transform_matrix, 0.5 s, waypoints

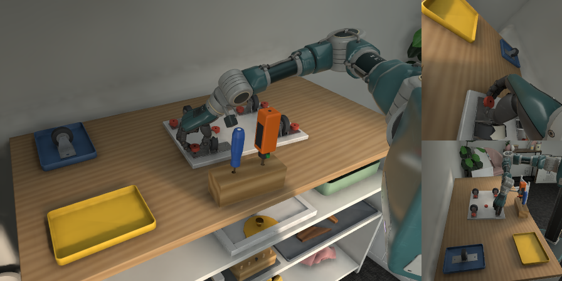R 552 -260 47, 8 -19 -98, 91 42 -1, 23, tips 14 27 124, 24 65 126, 6 66 126, -10 42 59, -21 40 53. Base. Camera 232 443 557, 30 -79 -54, -93 -37 3
matrix: -0.415 0.906 0.081 0.552 0.885 0.423 -0.193 -0.260 -0.209 -0.008 -0.978 0.047; gripper: 0.023; thumb: 0.014 0.027 0.124; index: 0.024 0.065 0.126; middle: 0.006 0.066 0.126; ring: -0.010 0.042 0.059; little: -0.021 0.040 0.053
base: 0.000 0.000 0.000

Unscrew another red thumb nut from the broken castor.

matrix: -0.415 0.906 0.083 0.589 0.885 0.423 -0.193 -0.297 -0.210 -0.007 -0.978 0.062; gripper: 0.007; thumb: 0.016 0.045 0.119; index: 0.023 0.056 0.123; middle: 0.006 0.057 0.122; ring: -0.010 0.043 0.057; little: -0.021 0.041 0.052
